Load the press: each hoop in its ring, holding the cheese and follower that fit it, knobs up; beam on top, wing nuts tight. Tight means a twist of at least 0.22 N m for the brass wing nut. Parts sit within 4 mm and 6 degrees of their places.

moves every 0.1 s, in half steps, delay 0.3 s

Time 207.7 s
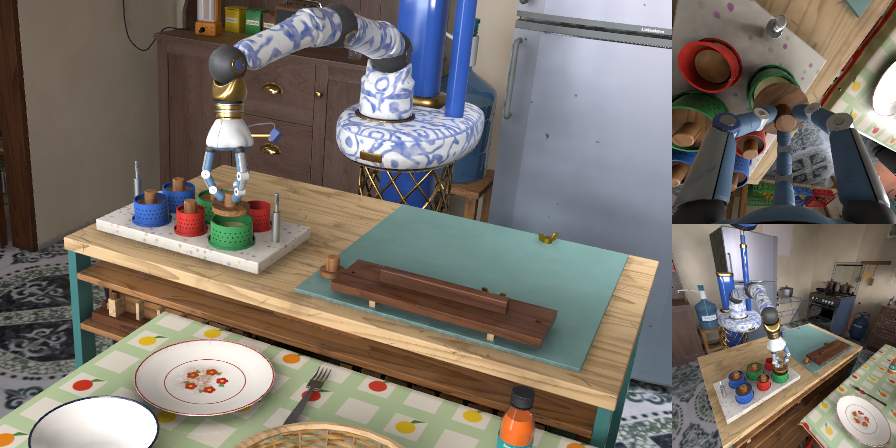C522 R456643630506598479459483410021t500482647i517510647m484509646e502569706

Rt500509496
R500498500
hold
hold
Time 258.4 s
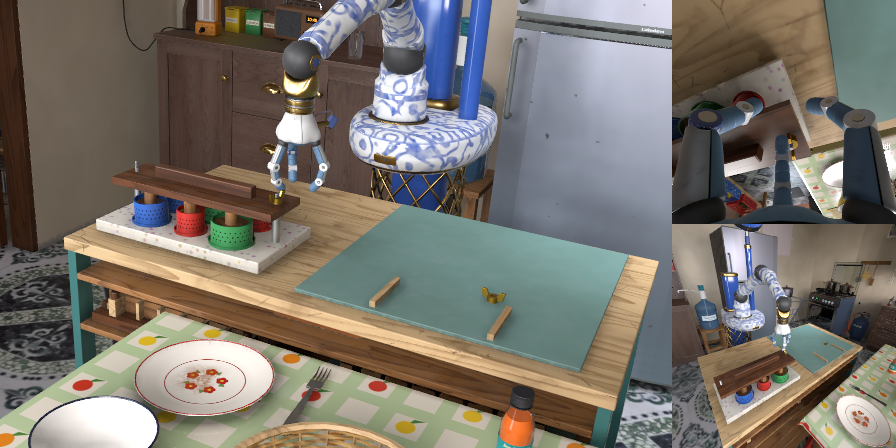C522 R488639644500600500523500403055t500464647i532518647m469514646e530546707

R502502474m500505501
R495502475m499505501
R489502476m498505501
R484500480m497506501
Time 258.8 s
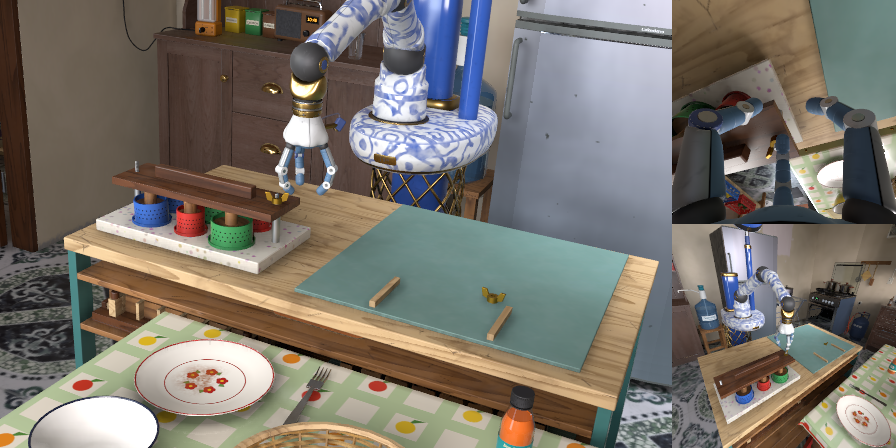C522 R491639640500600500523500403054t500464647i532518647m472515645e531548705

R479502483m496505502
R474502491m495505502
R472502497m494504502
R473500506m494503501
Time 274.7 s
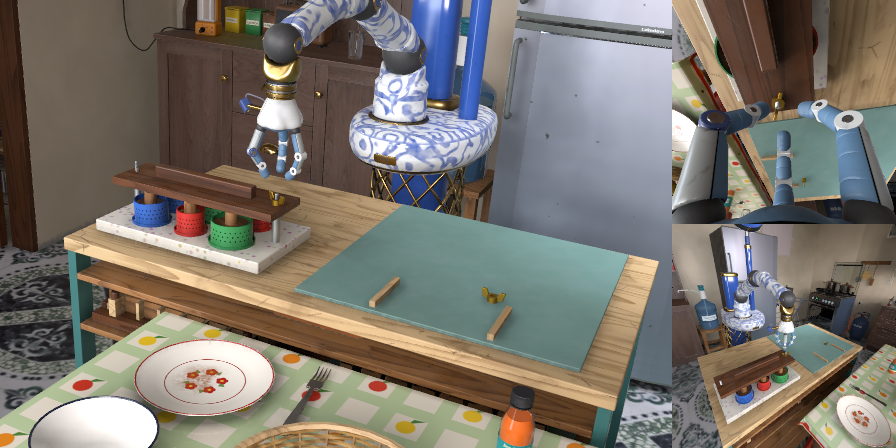C522 R479630636500600500590500543038t500473646i523513647m477513647e514553707

B500535500
B500542500
B500547500
B500549500
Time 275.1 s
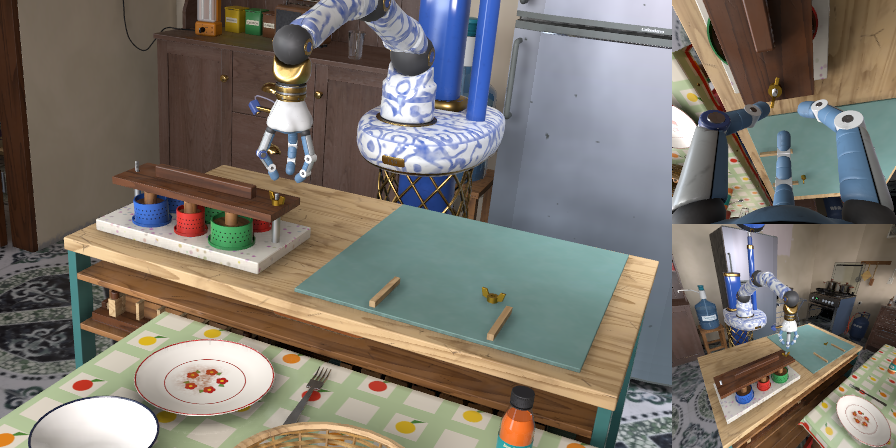C522 R485631632500600500590500543038t500473646i523513647m477513647e521553704

B500549500
B500548500
B500545500
B500540500
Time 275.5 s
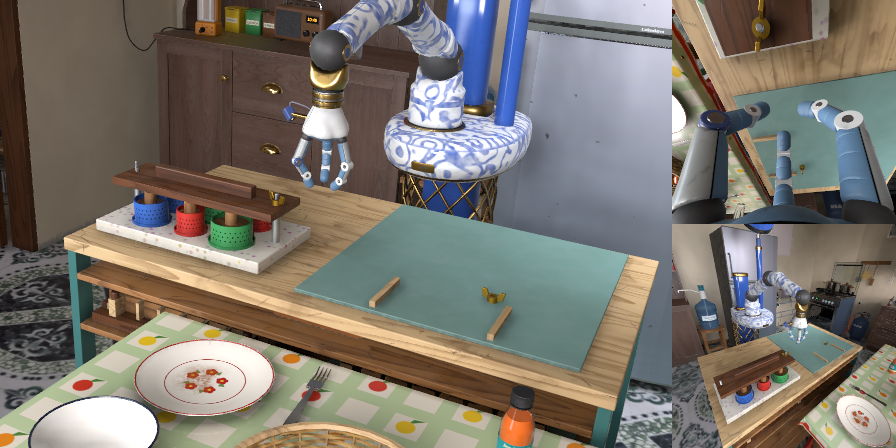C522 R504631624500600500590500543038t500473646i523513647m477513647e539553696

B500533500
B500525500
B500516500
hold
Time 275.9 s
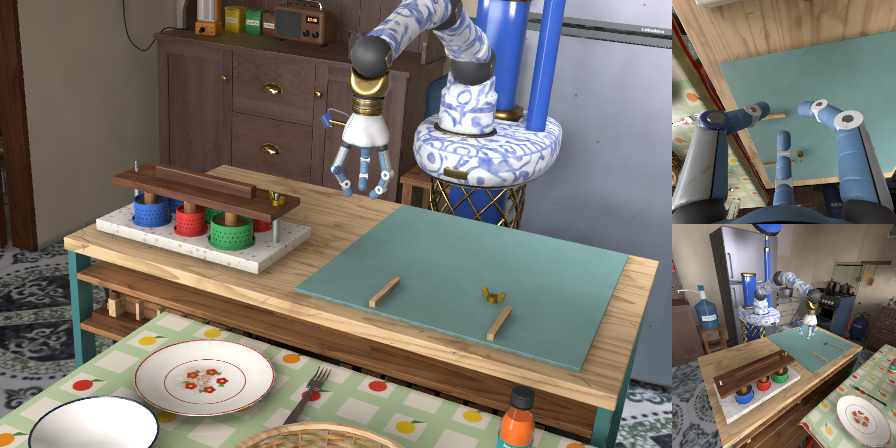C522 R522631615500600500590500543038t500473646i523513647m477513647e557553687

hold
hold
hold
hold
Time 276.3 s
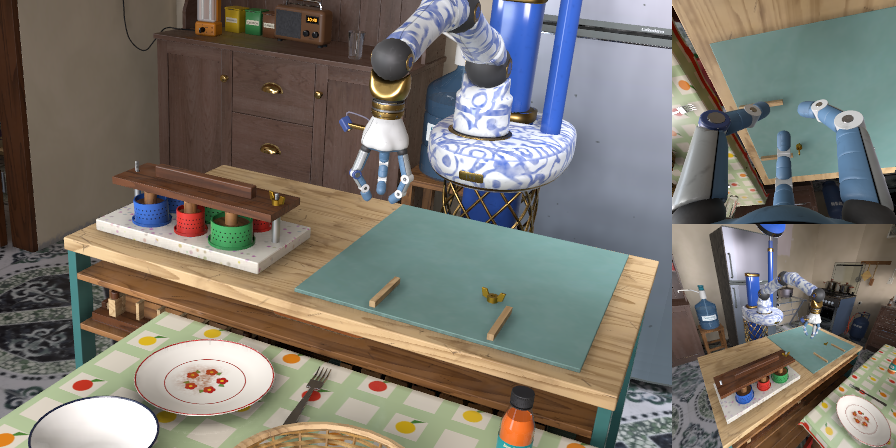C522 R529631612500600500590500543038t500473646i523513647m477513647e564553684

R517508493500494500500
R539520486500488500500
R561530476500484500500
R575536469500480500500
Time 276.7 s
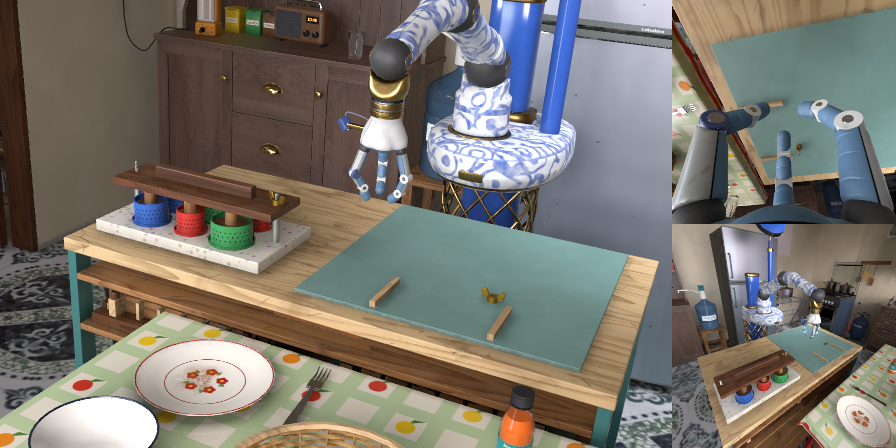C522 R528631612500600500590500543038t500473646i523513647m477513647e564553684

R589544464500474500500
R599550460500472500500
R603552460500470500500
R605554458497470499500
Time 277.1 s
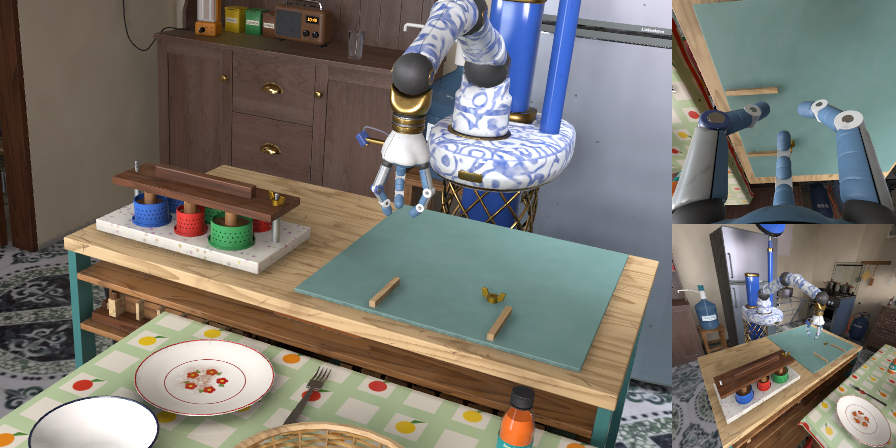C522 R541637607500600500585500553038t500473646i523513647m477513647e569555681

R600550462497472499500
R591546463500474500500
R578544469500476500500
R563542475499482498500
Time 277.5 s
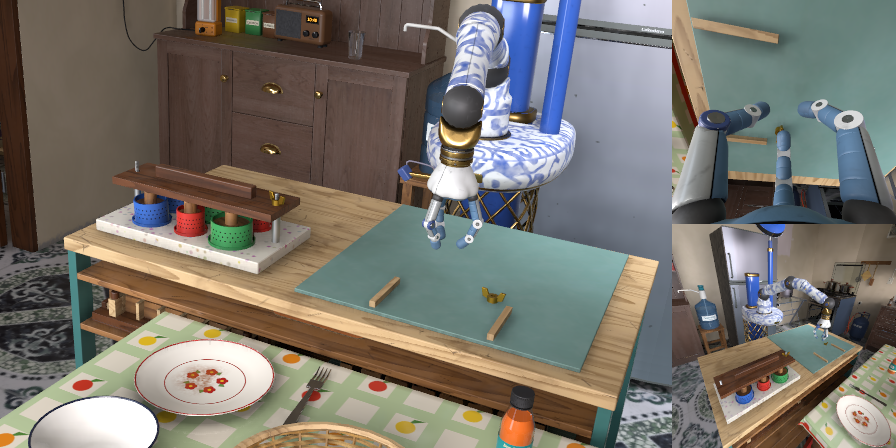C522 R563648598500600500571500571038t500473646i523513647m477513647e578562675

R542534484499490498500
R524526489498494501500
R511516495
hold
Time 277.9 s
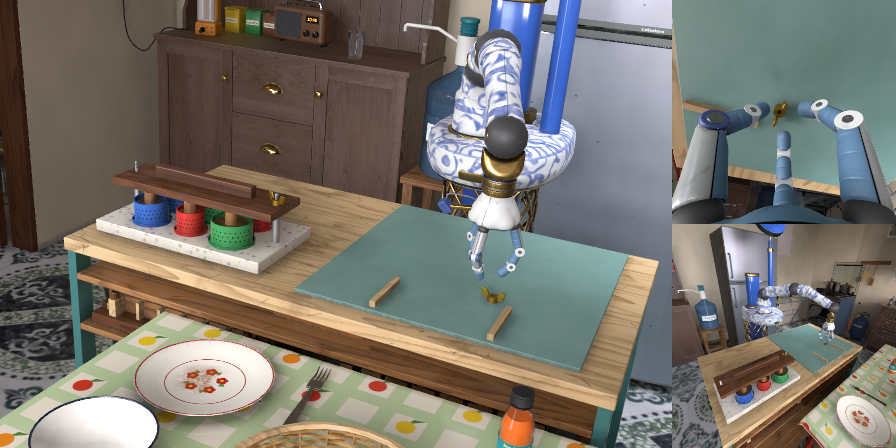C522 R581658591500600501557500582038t500473646i523513647m477513647e586573669

R500502500
R500500500
hold
hold
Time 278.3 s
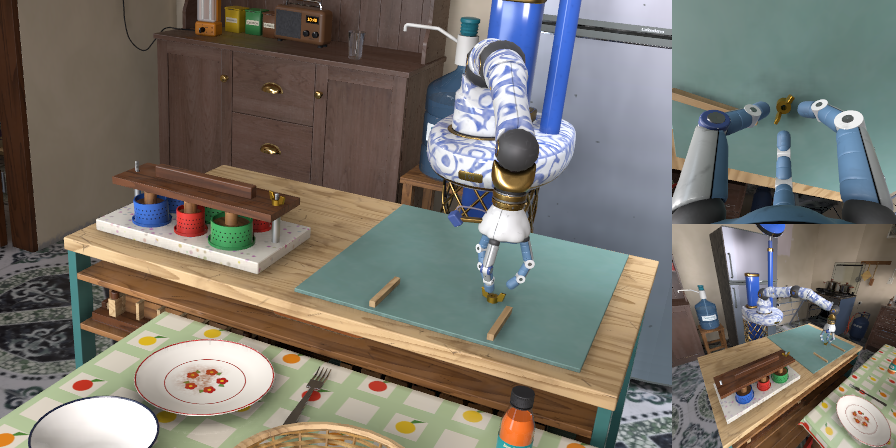C522 R584662590499600500555500584038t500473646i523513647m477513647e588577668

hold
hold
hold
R498500501
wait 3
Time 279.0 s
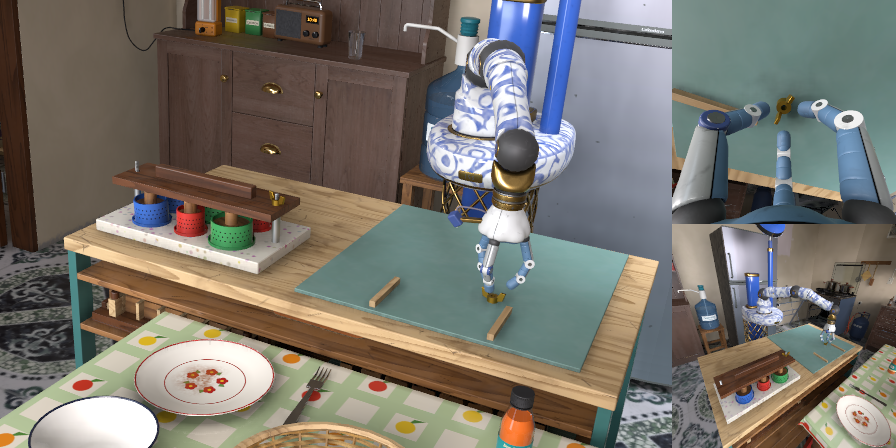C522 R584662590499600500555500584038t500473646i523513647m477513647e588577668

R500518500501498497500
R500536500
R500536500
R501526502
R499514503
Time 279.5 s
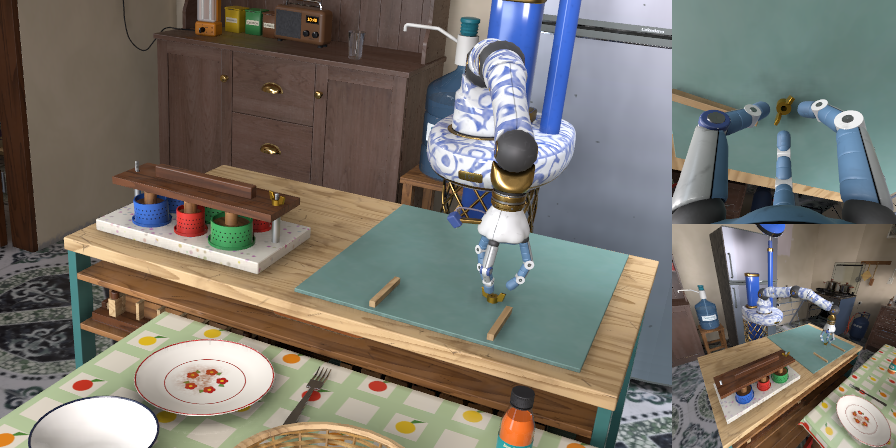C522 R584664590500600500554500584038t500473646i523513647m477513647e587578668

R498504501
hold
hold
R500500500
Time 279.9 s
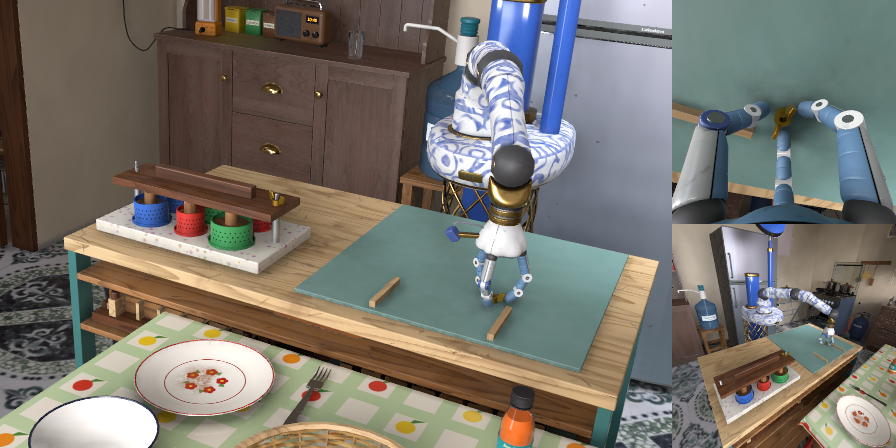C522 R584669590501600500554500584038t500473646i523513646m476513646e587582668

R500498500
Ri500501500
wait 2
Rt500504500i496497500m504498500
Ri496497500
Rt500504500m504498500
Rt500504500i496498500m504498500
Rt500504500i496498500m504498500
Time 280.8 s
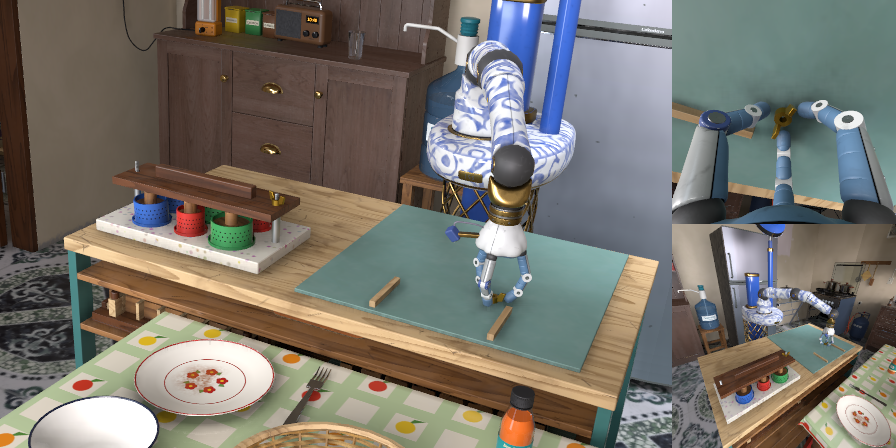C522 R584669590501600500554500584035t500475646i522513647m478513647e587582668

Rt500504500i496498500m504498500
Rt500504500i496497500m504498500
Rt500504500i496497500m504497500
Rt500504500i496497500m504497500
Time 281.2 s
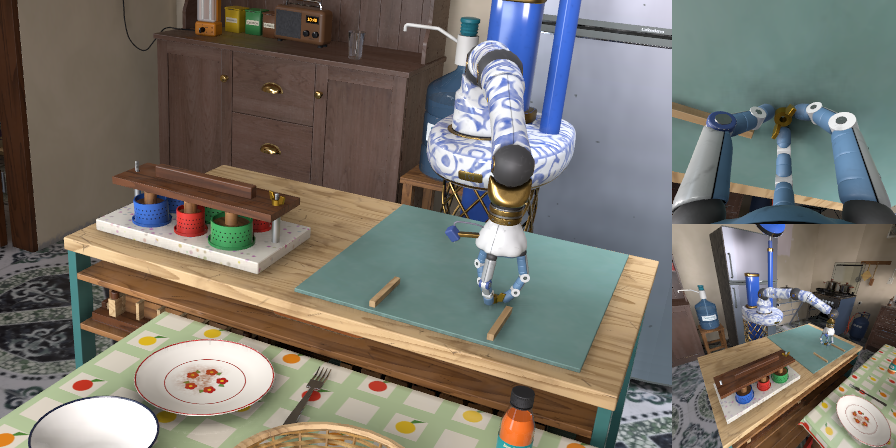C522 R584669590501600500554500584025t500480646i517510647m482510647e587582668

Rt500499500i500500499m505497500
Rt500501499i498499499m502499499
Rt500505498i494496497m505497497
Rt500509496i489493495m508495494
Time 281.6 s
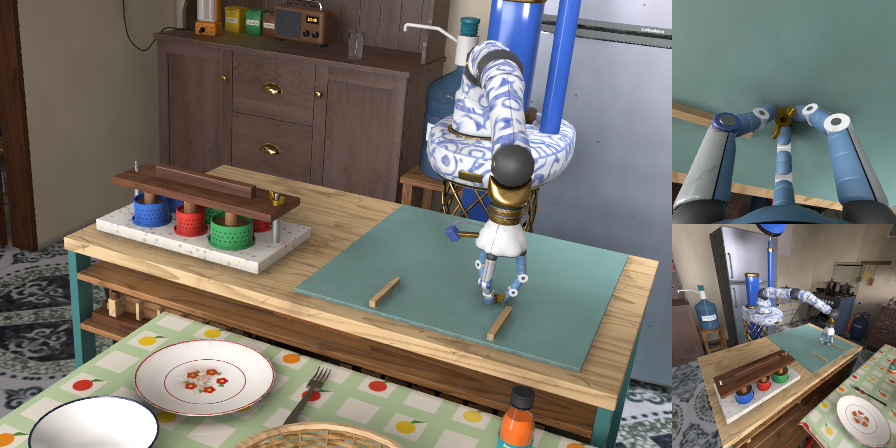C522 R584669590501600500554500584018t500482647i515509647m485508647e587582668

Rt500510496i488493494m510494494
R500488500i489493494
R500470500
R498448501
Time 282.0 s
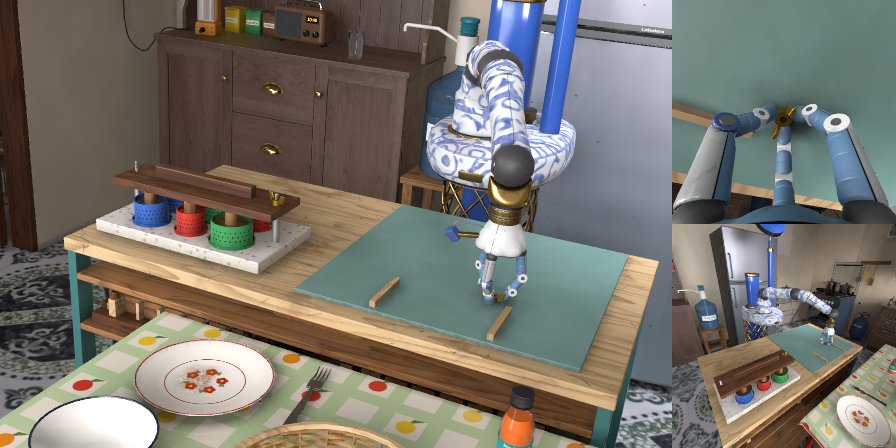C522 R584669590501600500554500584016t500483646i513508646m487508646e587582668

R498428501i490492494
R500412500
R500402500
R500406500
